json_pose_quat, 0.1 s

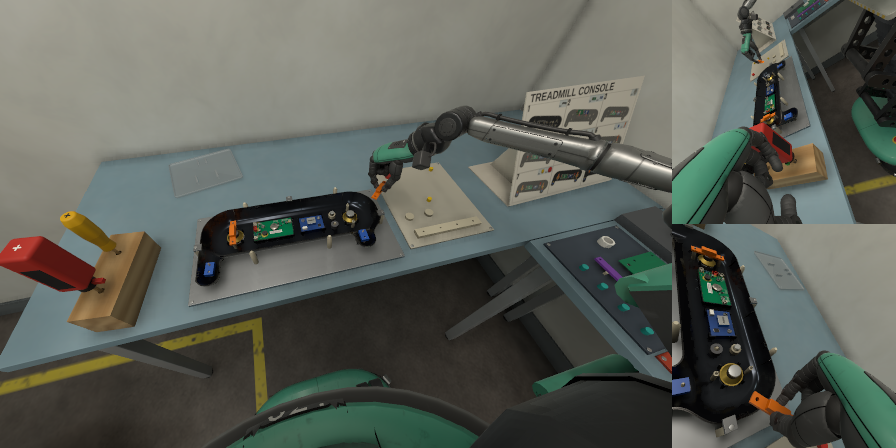R 523 -256 97, 0 0 -100, 73 68 0, 0, tips 15 37 124, 16 58 125, 6 45 63, -10 43 56, -22 41 51. L 342 460 222, -1 0 -100, -26 97 0, 16, tips 17 -25 107, 17 -68 108, 6 -43 74, -10 -41 66, -21 -39 59. Base. Head -15 47. Camera 117 -20 515, 59 -18 -79, -25 -97 2
{"right": {"position": [0.523, -0.256, 0.097], "rotation": [0.003, 0.399, 0.917, -0.001], "gripper": 0.000, "thumb": [0.015, 0.037, 0.124], "index": [0.016, 0.058, 0.125], "middle": [0.006, 0.045, 0.063], "ring": [-0.010, 0.043, 0.056], "little": [-0.022, 0.041, 0.051]}, "left": {"position": [0.342, 0.460, 0.222], "rotation": [0.004, 0.129, -0.992, 0.001], "gripper": 0.016, "thumb": [0.017, -0.025, 0.107], "index": [0.017, -0.068, 0.108], "middle": [0.006, -0.043, 0.074], "ring": [-0.010, -0.041, 0.066], "little": [-0.021, -0.039, 0.059]}, "base": [0.000, 0.000, 0.000], "head": [-0.258, 0.815]}

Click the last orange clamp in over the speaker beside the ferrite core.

{"right": {"position": [0.521, -0.240, 0.097], "rotation": [0.003, 0.324, 0.946, -0.001], "thumb": [0.017, 0.055, 0.117], "index": [0.019, 0.040, 0.118], "middle": [0.006, 0.044, 0.063], "little": [-0.021, 0.041, 0.052]}, "left": {"position": [0.342, 0.460, 0.223], "gripper": 0.015}}
